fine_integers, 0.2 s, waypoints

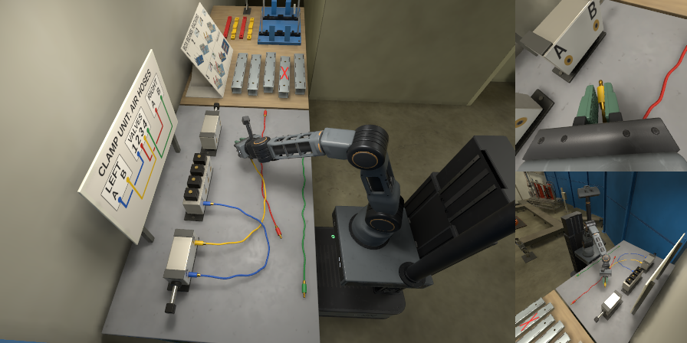R 578 -272 81, 52 -62 -59, -78 -63 -2, 14. Base. Camera 467 439 924, 4 -57 -82, -100 -4 -2
57787,-27216,8101,22549,-10927,11609,1356,0,0,0

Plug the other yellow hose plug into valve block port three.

58390,-24204,8018,24106,-9241,12074,0,13,0,-2
